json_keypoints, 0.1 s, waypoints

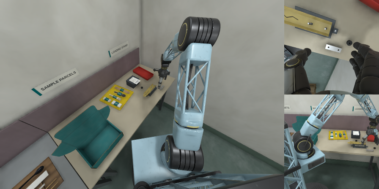R 745 -134 102, 1 0 -100, 86 -51 1, 131, tips 0 -79 177, 30 76 178, 0 76 178, -30 76 178. Camera 16 191 818, 63 -10 -77, -15 -99 0
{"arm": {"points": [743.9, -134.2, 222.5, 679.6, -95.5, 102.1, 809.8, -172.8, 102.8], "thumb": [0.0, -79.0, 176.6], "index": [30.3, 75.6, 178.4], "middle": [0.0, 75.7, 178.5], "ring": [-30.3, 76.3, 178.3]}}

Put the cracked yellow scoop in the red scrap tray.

{"arm": {"points": [742.7, -104.2, 227.5, 682.2, -93.2, 106.6, 806.6, -114.2, 108.3], "thumb": [0.0, -69.1, 175.7], "index": [30.3, 57.8, 178.3], "middle": [0.0, 58.0, 178.4], "ring": [-30.3, 59.2, 178.3]}}
